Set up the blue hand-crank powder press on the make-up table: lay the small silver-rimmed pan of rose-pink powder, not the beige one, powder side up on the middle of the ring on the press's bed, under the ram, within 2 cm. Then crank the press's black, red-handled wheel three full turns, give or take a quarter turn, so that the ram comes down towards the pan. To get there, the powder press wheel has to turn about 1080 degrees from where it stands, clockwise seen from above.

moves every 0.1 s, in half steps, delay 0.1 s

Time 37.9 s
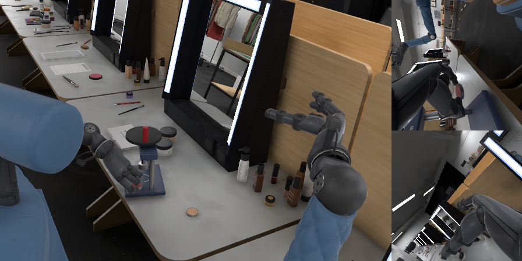C528 R552579423445496583583497555096t517487622i529606623m506607625r482607621e531654350 L467692514570569516466513593018t517478608i526431609m506456568r487458560e356638516

L459514573500524500500
L468510569500524500500
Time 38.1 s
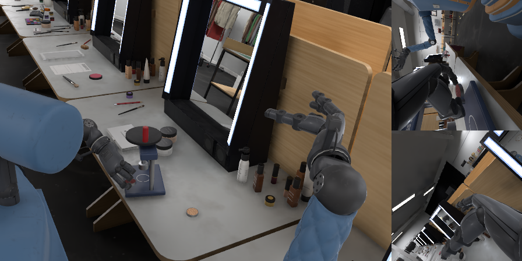C528 R552579423445496583583497555096t517487622i529606623m506607625r482607621e531654350 L461694522572569509475514596018t517478608i526431609m506456568r487458560e356638516

L482508554502520501500t500497499
L493508535502512501500i500504499m500500499
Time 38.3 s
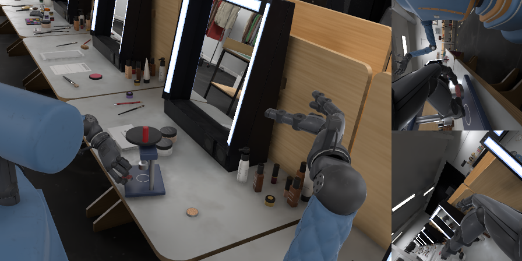C528 R552579424445496583583497555096t517487622i529606623m506607625r482607621e531654350 L458696530573569503483514597018t517478608i526431609m506456568r487458560e359639517

L498504515502506501500i500504498r500500499
Lt500498499i500503499
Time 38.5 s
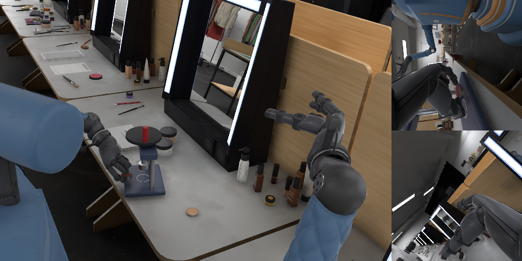C528 R552579424445496583583497555096t517487622i529606623m506607625r482607621e531654350 L458697533572569500487514598017t517478608i526431609m506456568r487458560e362640519

hold
Lm500500501r500500501
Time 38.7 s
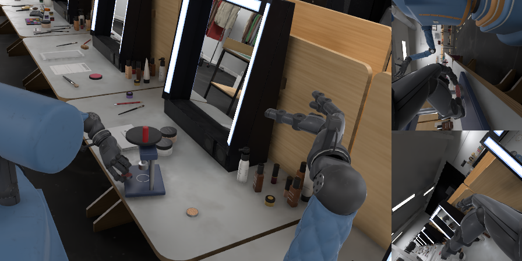C528 R552579423445496583583497555096t517487622i529606623m506607625r482607621e531654350 L458697533572569500487514598017t517478608i526431609m506456567r487458560e363640519

L503498499
L511506502
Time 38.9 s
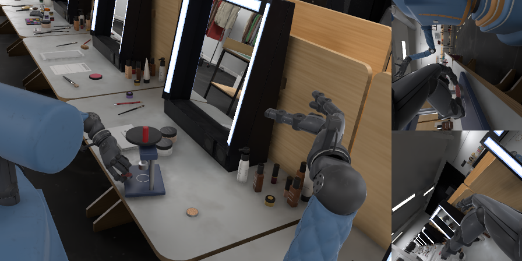C528 R552579423445496583583497555096t517487622i529606623m506607625r482607621e531654350 L458697533572569500487513598017t517478608i526431609m506456568r487458560e363640519

L519514504
L514518504
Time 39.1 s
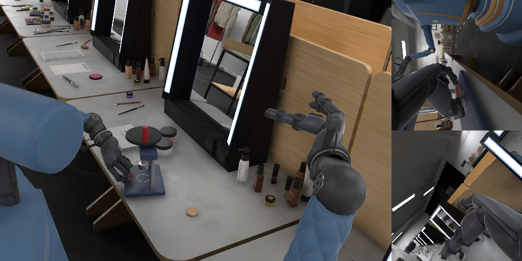C528 R552579423445496583583497555096t517487622i529606623m506607625r482607621e531654350 L460698533572569500487514598017t517478608i526431609m506456568r487458561e364641519

L504516500
L498508499
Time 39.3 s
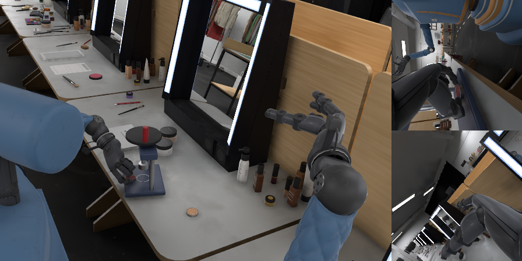C528 R552579424445496583583497555096t517487622i529606623m506607625r482607621e531654350 L461700534572569500487514598017t517477608i526431609m506456568r487458561e366641520

hold
hold
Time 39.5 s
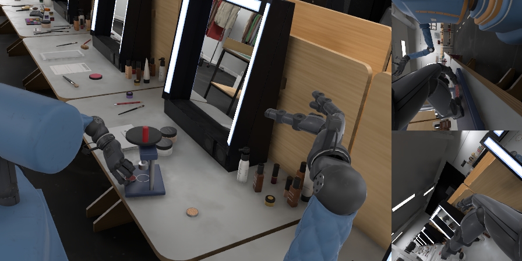C528 R552579423445496583583497555096t517487622i529606623m506607625r482607621e531654350 L461701534572569500487513598017t516477607i526431610m506456568r487458561e367642520

Li500503499
Lt501500500i500501500
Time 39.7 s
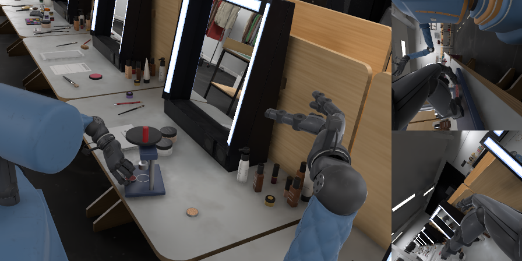C528 R552579423445496583583497555096t517487622i529606623m506607625r482607621e531654350 L461701534572569500487513598017t516477607i526431610m506456568r487458561e367642520

L499498497t500501500i500499500
Lt500502500i500499500
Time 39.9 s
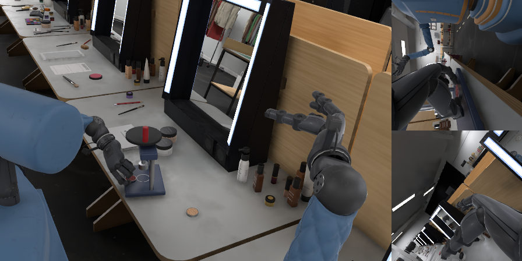C528 R552579423445496583583497555096t517487622i529606623m506607625r482607621e531654350 L461701534572569500487513598017t516477607i526430610m506456568r487458561e367642520

Lt500503500i500498500
Lt500503500i500498500
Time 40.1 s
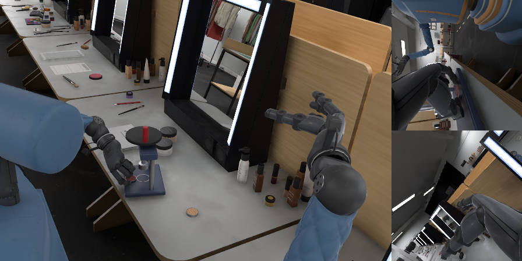C528 R552579424445496583583497555096t517487622i529606623m506607625r482607621e531654350 L461701534572569500487513598019t515478607i526429610m506456568r487458561e367642520

Lt501506501i501493500m500500501r500500501
L499498497t501506501i501491499m500500504r500501503
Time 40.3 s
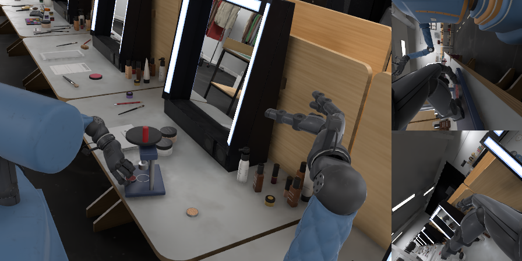C528 R552579424445496583583497555096t517487622i529606623m506607625r482607621e531654350 L461701534572569500487513598021t515480607i526429609m506456568r487458561e367642520

Li501491499m500500505r500501504
Lt501502500i501493499r500501504
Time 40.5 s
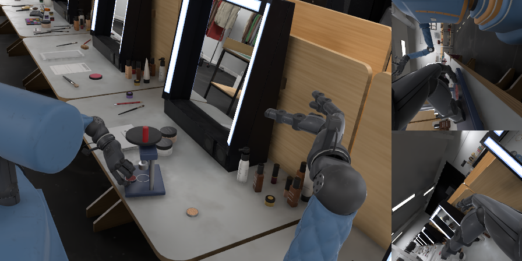C528 R552579423445496583583497555096t517487622i529606623m506607625r482607621e531654350 L461701534572569500487514598028t516484608i527422609m506456571r487459562e367642520

Li500499500m500500503r500501503
Lt502502500i500502500
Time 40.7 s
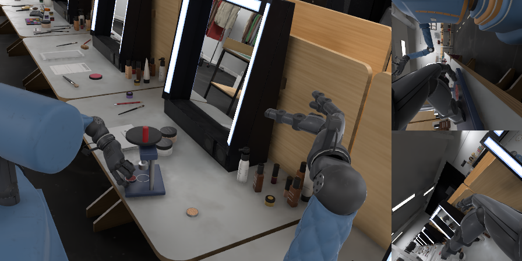C528 R552579423445496583583497555096t517487622i529606623m506607625r482607621e531654350 L461701534572569500487513598030t516484608i527419609m506456573r487459564e367642520

L497496498r500500501
L483494497i500502500r500500501
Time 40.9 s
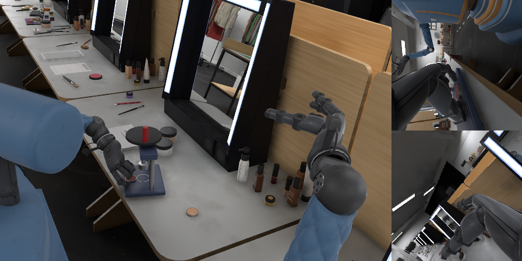C528 R552579423445496583583497555096t517487622i529606623m506607625r482607621e531654350 L461701534572569500487513598030t516485608i527420609m506456574r487460566e367642520

L466494494
L459494483
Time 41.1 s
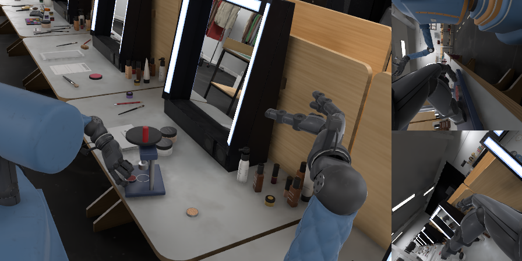C528 R552579424445496583583497555096t517487622i529606623m506607625r482607621e531654350 L459701534572569500487513598031t517486608i527421609m506456574r487460566e366641520

L461494472
L479494462
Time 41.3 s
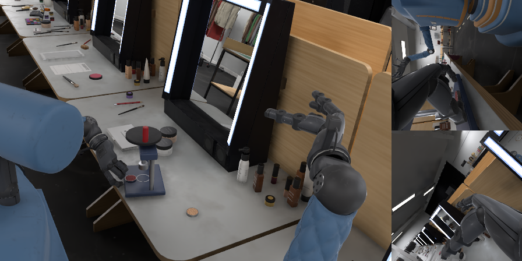C528 R552579424445496583583497555096t517487622i529606623m506607625r482607621e531654350 L454701532572569500487513598031t518486608i527421609m506456574r487460567e362640519

L494496455t499500500
L502498457
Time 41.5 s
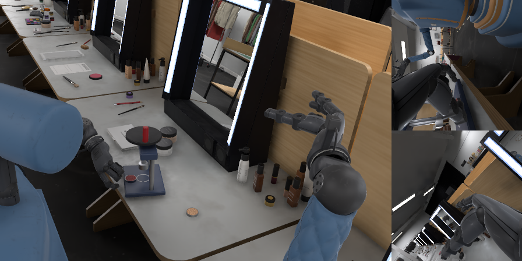C528 R552579423445496583583497555096t517487622i529606623m506607625r482607621e531654350 L453700528572569500487513598031t518486608i527421609m506456574r487460567e358639517

L505498468
L514496485
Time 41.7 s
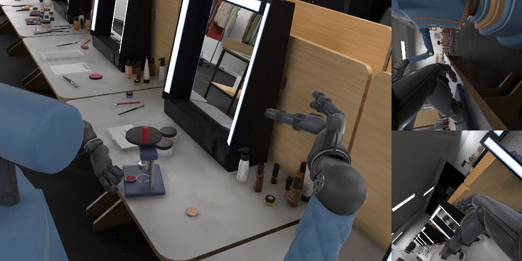C528 R552579423445496583583497555096t517487622i529606623m506607625r482607621e531654350 L453701523572569500487513598031t517486608i527421609m506456574r487460567e356639516

L521496501
L529496510
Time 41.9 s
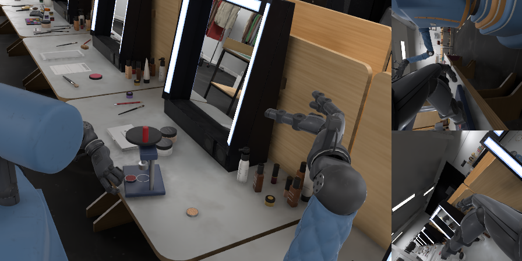C528 R552579423445496583583497555096t517487622i529606623m506607625r482607621e531654350 L455701523572569500487513598031t517486608i527421609m506456574r487460567e357639516

L535496512
L537496513
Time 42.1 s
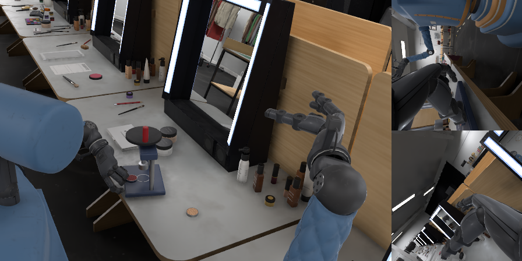C528 R552579424445496583583497555096t517487622i529606623m506607625r482607621e531654350 L458701524572569500487513598031t517486608i527421609m506456574r487460567e359640518

L536496514e541504517
L529496510
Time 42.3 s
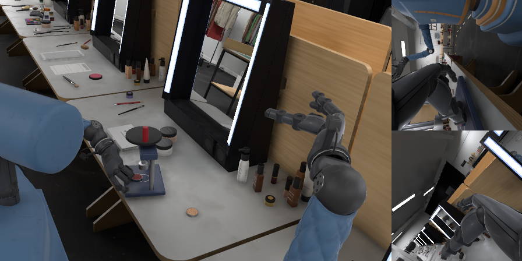C528 R552579424445496583583497555096t517487622i529606623m506607625r482607621e531654350 L462701526572569500487514598031t517486608i527421609m506456575r487460567e363641519

L522496506
L511500502
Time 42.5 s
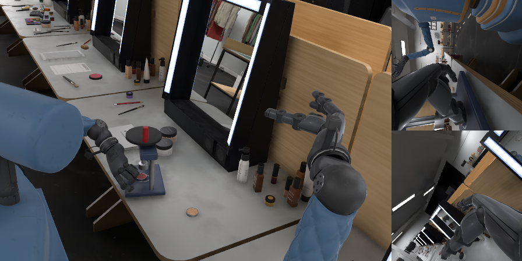C528 R552579423445496583583497555096t517487622i529606623m506607625r482607621e531654350 L465700527572569500487514598031t517486608i527421609m506456575r487460567e367641520

L502496501
L484490493
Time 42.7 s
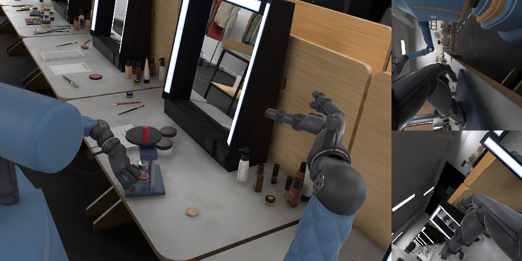C528 R552579423445496583583497555096t517487622i529606623m506607625r482607621e531654350 L466701528572569500487514598031t517486608i527421609m506456575r487460567e368641521

L470484484
L467480485
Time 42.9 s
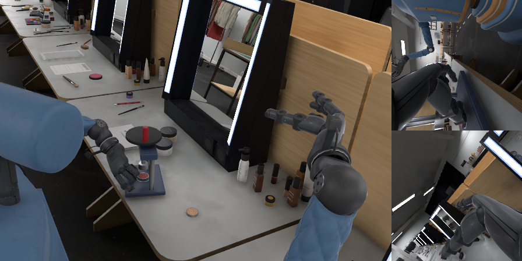C528 R552579424445496583583497555096t517487622i529606623m506607625r482607621e531654350 L464700527572569500487513598031t517486608i527421609m506456575r487460567e367641520

L475480487
L486486492
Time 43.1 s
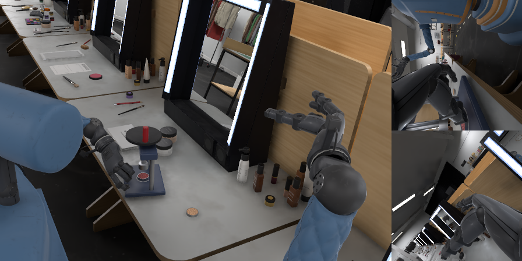C528 R552579423445496583583497555096t517487622i529606623m506607625r482607621e531654350 L461698525572569500487513598031t517486608i527421609m506456575r487460567e363640519

hold
hold
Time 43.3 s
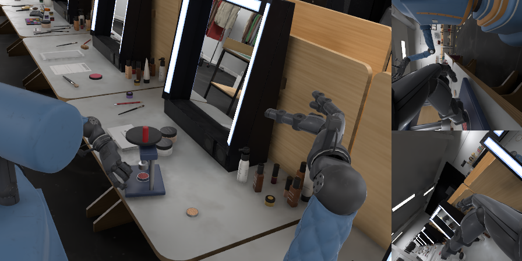C528 R552579423445496583583497555096t517487622i529606623m506607625r482607621e531654350 L460697525572569500487513598031t517486608i527421609m506456575r487460567e361639518

hold
L485482494t500502503i500498504
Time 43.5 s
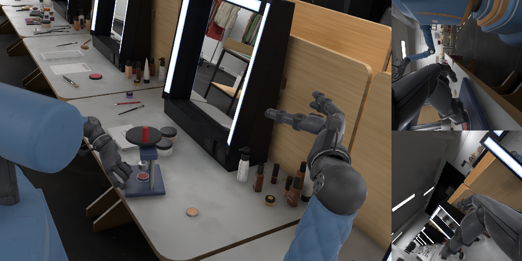C528 R552579423445496583583497555096t517487622i529606623m506607625r482607621e531654350 L460697525572569500487513598031t517486608i527421609m506456575r487460567e361639518

L474464489499498502500t500508511i500492512
L465440488499496502500t500511514i501490515
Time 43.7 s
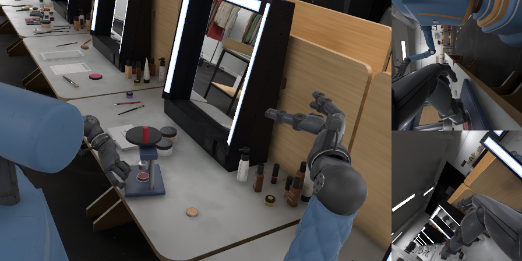C528 R552579424445496583583497555096t517487622i529606623m506607625r482607621e531654350 L458695524572569500487513598032t517487610i527420611m506456575r487460567e359639518

L463422492500496504500t500516512i501486512
L469404500499492506500t500516505i501484504
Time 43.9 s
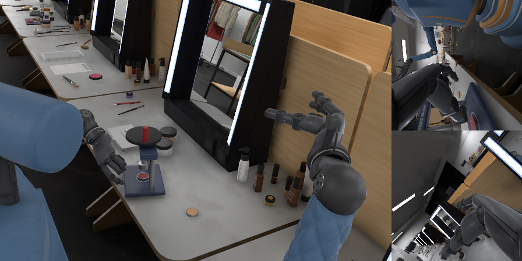C528 R552579423445496583583497555096t517487622i529606623m506607625r482607621e531654350 L454688523571570501485514598045t517495620i527411622m506456575r487460567e355638515

L480396507498490508500t500515500i501486500
L493392512496486511500
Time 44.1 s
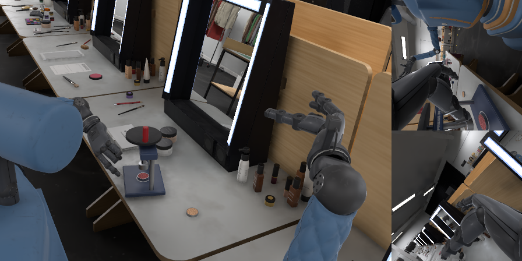C528 R552579423445496583583497555096t517487622i529606623m506607625r482607621e531654350 L451677524569572504481514597060t517505623i528401625m506456575r487460567e350637513

L509392517494482515500t500506499
L524394522494478518500i500499500
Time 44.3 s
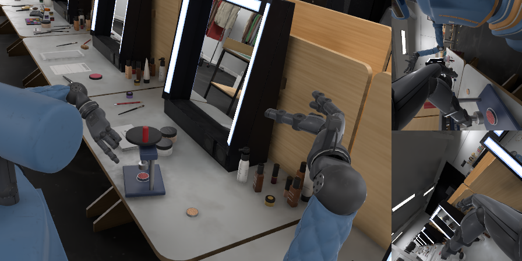C528 R552579423445496583583497555096t517487622i529606623m506607625r482607621e531654350 L450666526565575506475514596069t517511622i529395624m506456575r487460567e349636512

L534398525494476518500
L544402528494476518500
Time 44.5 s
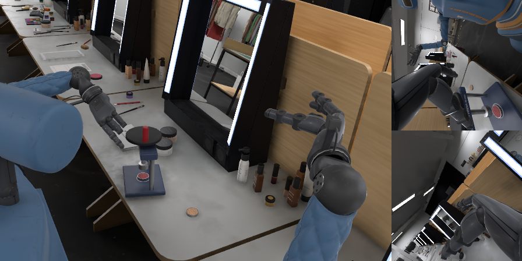C528 R552579424445496583583497555096t517487622i529606623m506607625r482607621e531654350 L453655529559580510466514593071t516513622i529395624m506456575r487460567e353635514

L551412535494476518500
L564434545495482513500e600478536
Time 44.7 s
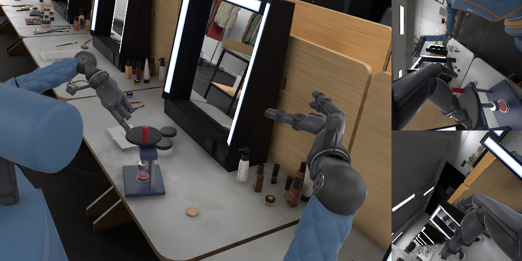C528 R552579424445496583583497555096t517487622i529606623m506607625r482607621e531654350 L458645533553584513457513589071t517513622i529396624m506456575r487460567e360634518

L570460551498488508500e598470528
L560498545500492504500e572482515
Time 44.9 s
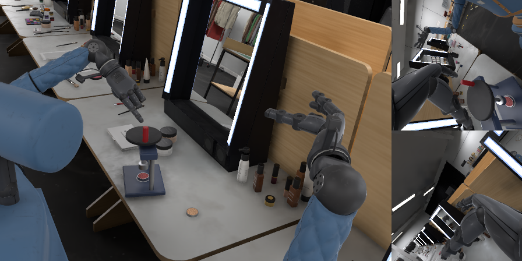C528 R552579424445496583583497555096t517487622i529606623m506607625r482607621e531654350 L465639539548586514451513586071t517513622i529396624m506456575r487460567e371632522

L540532531e546502509
L519544516
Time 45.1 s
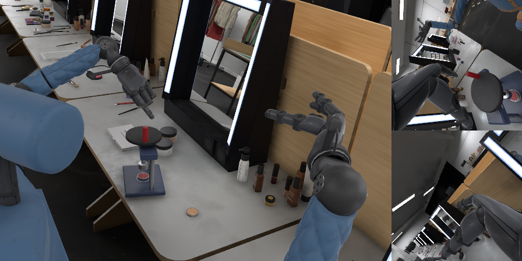C528 R552579423445496583583497555096t517487622i529606623m506607625r482607621e531654350 L470639542547587515449513585071t517513622i529396624m506456575r487460567e379630523

L502542504
L498534499
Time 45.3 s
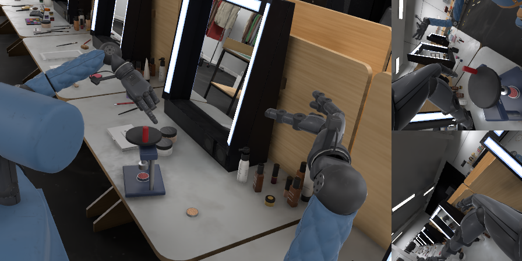C528 R552579423445496583583497555096t517487622i529606623m506607625r482607621e531654350 L473646545546587515449513585071t517513622i529396624m506456575r487460567e381631524

R499498497 L499524497
L500512496
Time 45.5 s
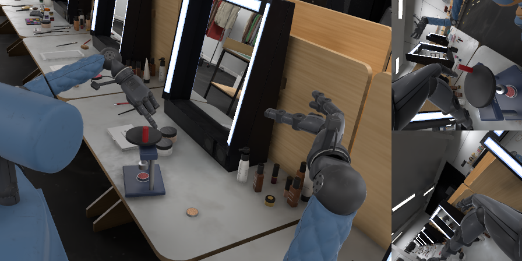C528 R552579423445496583583497555096t517487622i529606623m506607625r482607621e531654350 L473649545547587515449513585071t517513622i529396624m506456575r487460567e380632524

hold
hold
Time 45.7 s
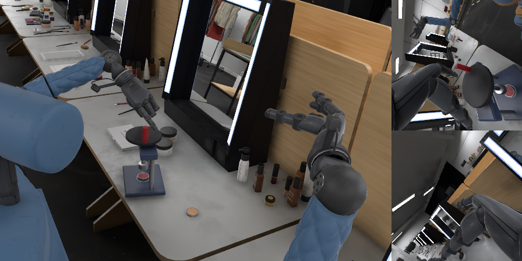C528 R552579424445496583583497555096t517487622i529606623m506607625r482607621e531654350 L473651545547587515448513585071t517513622i529396624m506456575r487460567e379633524

hold
hold
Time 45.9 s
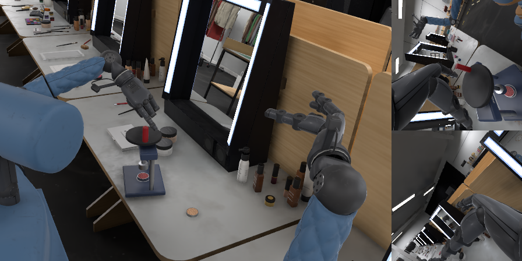C528 R552579424445496583583497555096t517487622i529606623m506607625r482607621e531654350 L473651545547587515448513585071t517513622i529396624m506456575r487460567e379633524

L483496485502500501500
L466496475
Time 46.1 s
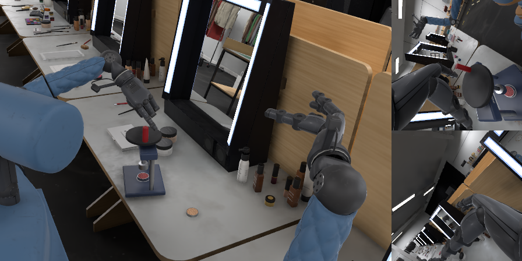C528 R552579424445496583583497555096t517487622i529606623m506607625r482607621e531654350 L473651544547587515448512585071t517513622i529396624m506456575r487460567e379633524

L447496476
L436496483
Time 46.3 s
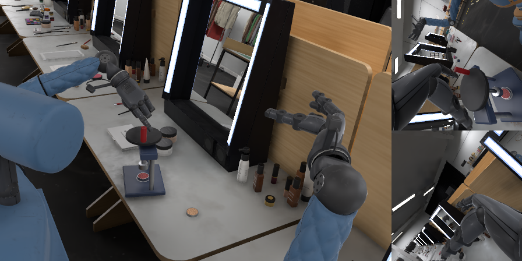C528 R552579424445496583583497555096t517487622i529606623m506607625r482607621e531654350 L468650542546587516448512585070t517513622i529397625m506456575r487460567e375633523

L432498501
L436498525i500497499
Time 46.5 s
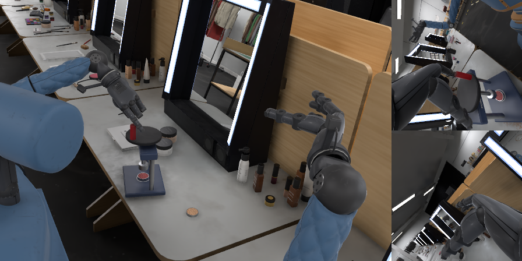C528 R552579424445496583583497555096t517487622i529606623m506607625r482607621e531654350 L461650541546587516448512585071t517513622i529396624m506456575r487460567e368634521

L454498547
L470498559
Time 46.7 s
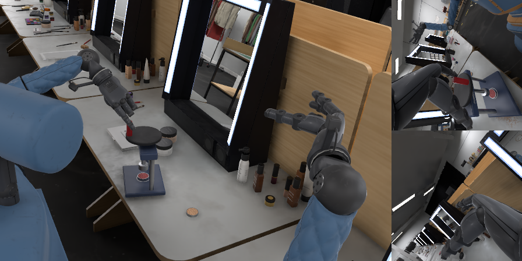C528 R552579423445496583583497555096t517487622i529606623m506607625r482607621e531654350 L455650545546587516448512585072t517513622i529394624m506456575r487460567e364634520

L492498565
L512496565
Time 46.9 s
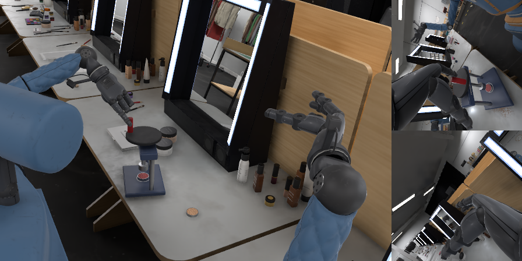C528 R552579424445496583583497555096t517487622i529606623m506607625r482607621e531654350 L452651552546587516449512585072t517513622i529393623m506456575r487460567e366634520

L536496556i500502501
L552496542e584486515
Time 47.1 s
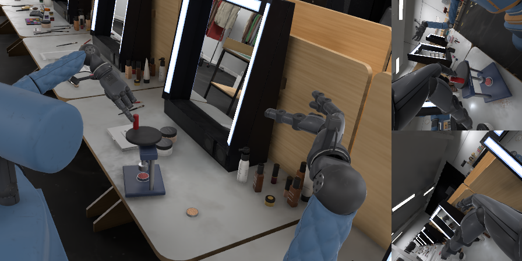C528 R552579424445496583583497555096t517487622i529606623m506607625r482607621e531654350 L455651559547587515449512585072t517513622i529393623m506456575r487460567e372634522

L562496521e577484511
L567496500i500502501e566488507
